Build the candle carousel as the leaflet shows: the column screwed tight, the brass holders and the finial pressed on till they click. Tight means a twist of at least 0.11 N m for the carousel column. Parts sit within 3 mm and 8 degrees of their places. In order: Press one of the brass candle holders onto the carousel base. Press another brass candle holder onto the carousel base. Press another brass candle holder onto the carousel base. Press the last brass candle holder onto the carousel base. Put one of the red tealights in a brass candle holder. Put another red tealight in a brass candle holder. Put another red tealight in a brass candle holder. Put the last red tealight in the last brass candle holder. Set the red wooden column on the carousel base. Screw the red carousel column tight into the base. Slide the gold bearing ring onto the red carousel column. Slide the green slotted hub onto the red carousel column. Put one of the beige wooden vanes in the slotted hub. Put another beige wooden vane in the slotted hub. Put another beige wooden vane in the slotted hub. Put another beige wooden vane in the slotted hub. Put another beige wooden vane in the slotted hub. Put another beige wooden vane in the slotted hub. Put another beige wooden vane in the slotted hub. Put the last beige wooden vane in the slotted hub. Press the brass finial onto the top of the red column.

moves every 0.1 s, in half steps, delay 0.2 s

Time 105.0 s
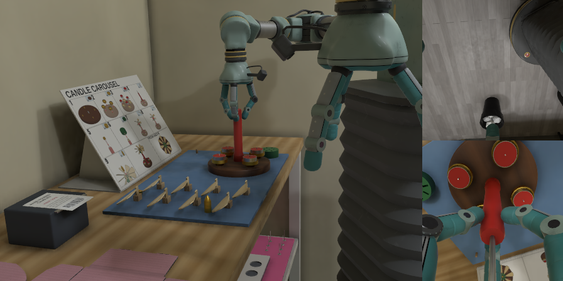C513 R514556566500600500404500471023t500481646i517510646m483510646e574500605 L542533380500600500485500599142t500582647i571459647m429459647e581493324

hold
Ri503501501m497501501
Rm498501501
R504498501500494500500
R504498501500466500500
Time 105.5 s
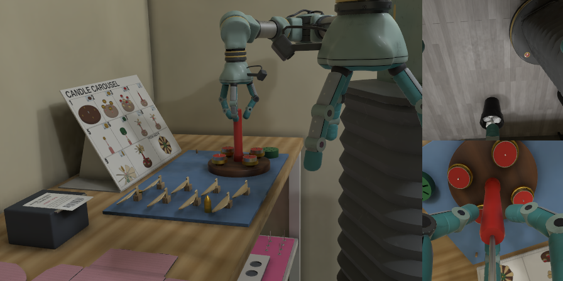C513 R514556566500600500404500471033t500475646i521512646m479512646e574500605 L542533380500600500485500599142t500582647i571459647m429459647e581493324

R504498501500432500500
R503496499500396500500
R503494499500376500500
R503494499500366500500
R503496499500364500500
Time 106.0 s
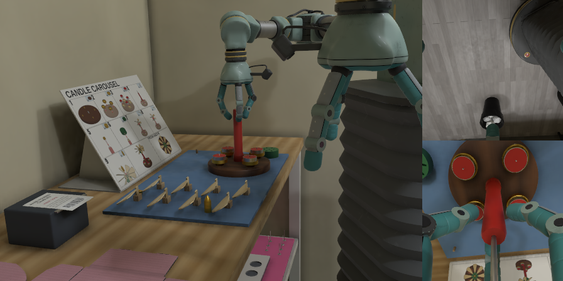C513 R515556566500600500423500436034t500475646i522512647m478512647e574499605 L542533380500600500485500599142t500582647i571459647m429459647e581493324

R503496499500364500500
R503496499500364500500
R503496499500362500500
R503498499500362500500
R503498499500362500500
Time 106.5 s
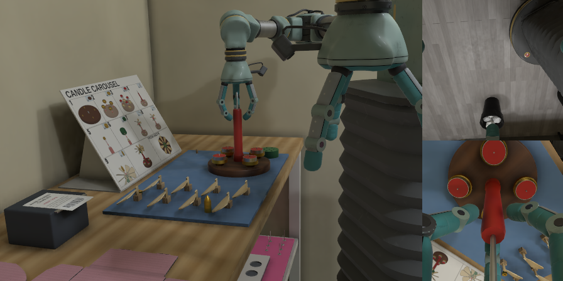C513 R515556566500600500509500400034t500475646i522512647m478512647e574499605 L542533380500600500485500599142t500582647i571459647m429459647e581493324

R503498499500362500500
R503496499500362500500
R502496501499362502500
R502496501499362502500
R502498501500362500500
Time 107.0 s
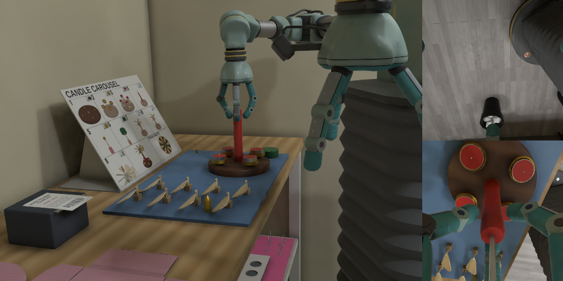C513 R515556566500600500588500452034t500475646i522512647m478512647e573499605 L542533380500600500485500599142t500582647i571459647m429459647e581493324

R504498500500362500500
R503498499500362500500
R503498499500364500500
R503498499500364500500
R503498499500362500500
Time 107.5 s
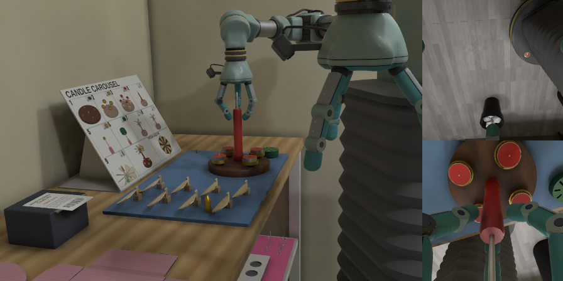C513 R515556566500600500588500547034t500475646i522512647m478512647e574499605 L542533380500600500485500599142t500582647i571459647m429459647e581493324

R503496499500362500500
R503496499500362500500
R503496499500364500500
R503498499500372500500
R503498499500386500500
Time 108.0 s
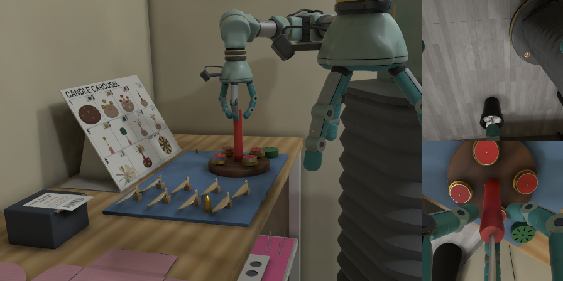C513 R515555566500600500510500599034t500475646i522512647m478512647e574499605 L542533380500600500485500599142t500582647i571459647m429459647e581493324

R502498501500422500500
hold
hold
R504498500
hold
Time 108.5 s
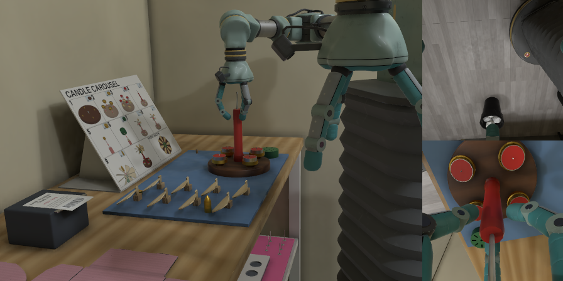C513 R514556566500600500450500587034t500475646i522512647m478512647e573499605 L542533380500600500485500599142t500582647i571459647m429459647e581493324

hold
Rt500504500i495498500m505498500
hold
Rt500504500i495497500m505498500
Rt500504501i496497500m504497500
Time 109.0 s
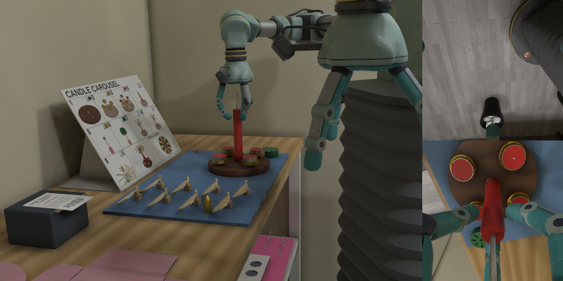C513 R515556566500600500450500587031t500477646i520512647m480512647e574499605 L542533380500600500485500599142t500582647i571459647m429459647e581493324

Rt500504501i497498500m503498500
Rt500507497i489494495m510494495
Rt500515491i479488486m520488487
Rt500516491i478487486m521488487
R503496499500518500500t500513493i482490489m517490490
R503496499500550500500t500516492i479488486m520489487
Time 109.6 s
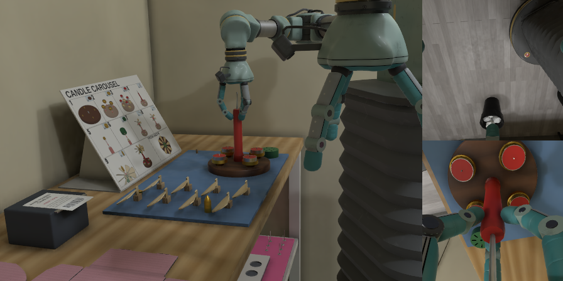C513 R515556566500600500450500587020t500482646i516509646m485509646e574499605 L542533380500600500485500599142t500582647i571459647m429459647e581493324

R503496499499588502500t500517491i477487485m522488486
R503496499499616502500m522488485
R503496499500630500500i477487484
R503498499500636500500t500519490i475486483m524487484
R501498498500636500500t500522487i472484479m527485480
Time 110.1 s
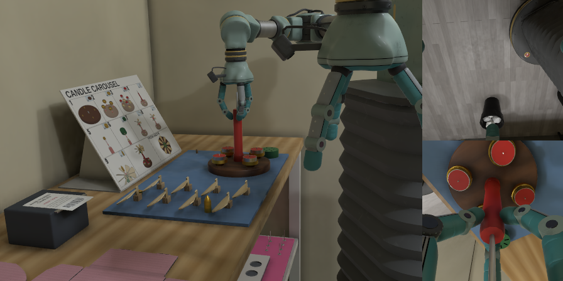C513 R515556566500600500487500599019t500482646i515508646m486508645e574499605 L542533380500600500485500599142t500582647i571459647m429459647e581493324

R503498499500638500500t500525485i469482475m530483476
R502498501500638500500t500526484i467481474m532482475
R502498501500638500500t500526483i467481472m532482473
R502498501502638501500t500527483i466480471m533482473
R502496501502638501500
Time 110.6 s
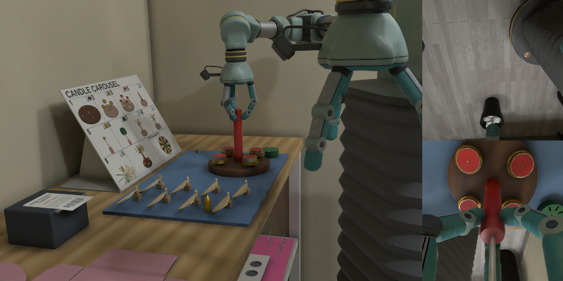C513 R515556566500600500575500567018t500482645i515509646m486508645e574499605 L542533380500600500485500599142t500582647i571459647m429459647e581493324

R502496501502638501500t500527482i465479470m534481471
R502496501500638500500t500528482i465479469m535481470
R502496501500638500500
R502496501499638502500
R504496501500638500500
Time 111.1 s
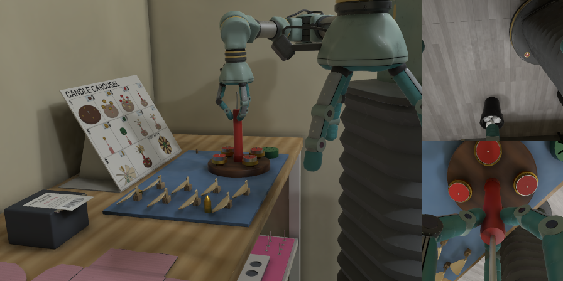C513 R515556566500600500597500475018t500483645i515509645m486508645e573500605 L542533380500600500485500599142t500582647i571459647m429459647e581493324

R504496501500638500500
R504496501500638500500
R504496501502638501500
R504496501502638501500
R504496500500638500500
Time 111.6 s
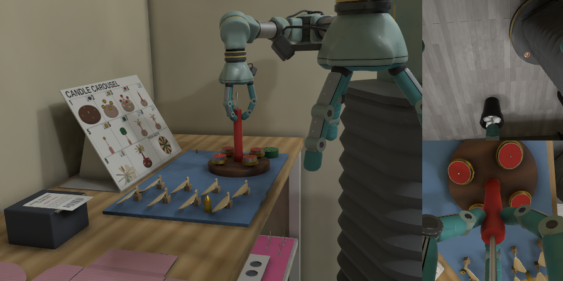C513 R514556566500600500533500405018t500483645i515509645m486508645e574500605 L542533380500600500485500599142t500582647i571459647m429459647e581493324

R504496500500638500500
R504496500500638500500
R504496500500634500500
R504496500500624500500
R504496500500596500500
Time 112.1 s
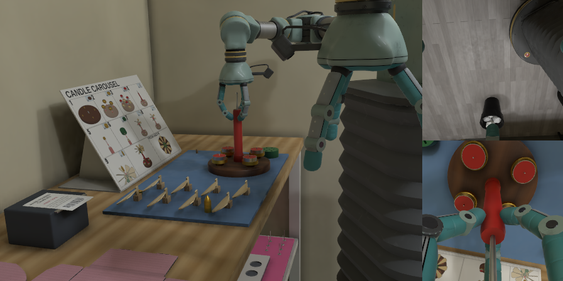C513 R514556566500600500439500421018t500483645i515509645m486508645e574500605 L542533380500600500485500599142t500582647i571459647m429459647e581493324

R503496499500558500500
Rt500523487i469482476m530483478
Rt500519490i473484481m525486483
hold
Rt500520489
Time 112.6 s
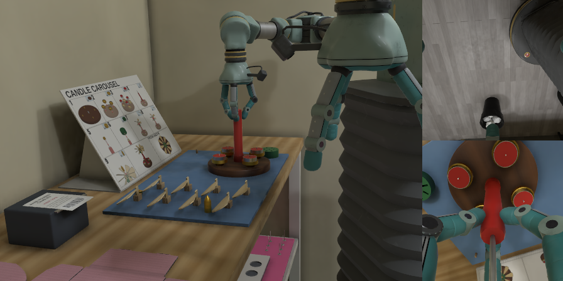C513 R514556566500600500404500471018t500483645i515509645m486508645e574501605 L542533380500600500485500599142t500582647i571459647m429459647e581493324

hold
hold
R504496500
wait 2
Rt500515492i479488487m520490488
Rt500505498i493496497m507496497
Rt500499500i501500500m499500500
R504496500t500498500i502501500m498501500
Rt500497500i502501500m498501500
Rt500497500i503501500m497502500
hold
Rt500499500
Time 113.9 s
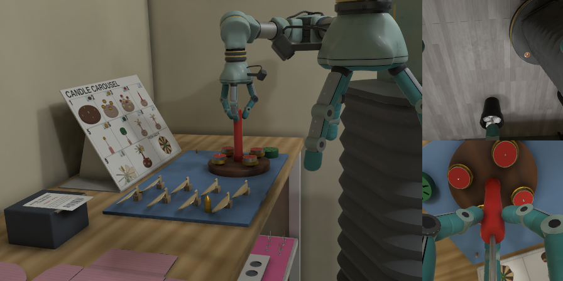C513 R515556566500600500404500471024t500480646i518510646m483510646e574501605 L542533380500600500485500599142t500582647i571459647m429459647e581493324

Rt500499500i502502500m498501500
Rt500498500i502502500m497501500
R503498499500496500500t500498501m497501501
R503498499500466500500t500498501m498501501
R503496499500432500500
R504496500500396500500
